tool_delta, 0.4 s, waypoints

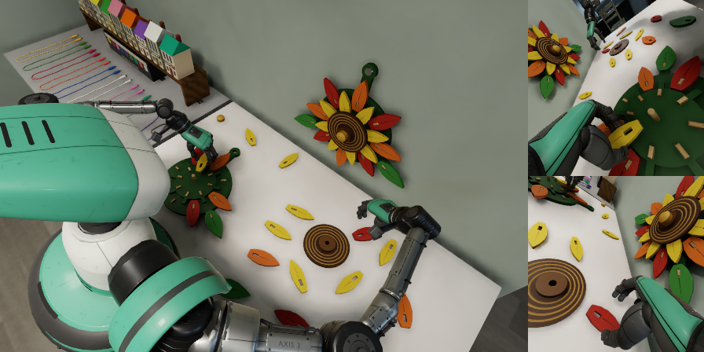R 310 795 422, -2 100 0, -28 -1 96, 59, tips 15 10 125, 24 83 125, 7 84 125, -10 40 66, -22 39 60. L -219 803 690, 1 100 -1, -95 1 31, 31, tips 15 -21 124, 24 -67 125, 6 -67 125, -10 -43 56, -22 -41 51. Base. Camera 855, 0 79 61, 100 0 0

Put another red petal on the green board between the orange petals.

R492497505500499507501t500499500i500500500m500500500r500500500l500500500 L500500500500500500485t502488498i499505498m500505498r500501500l500500500 B500500500
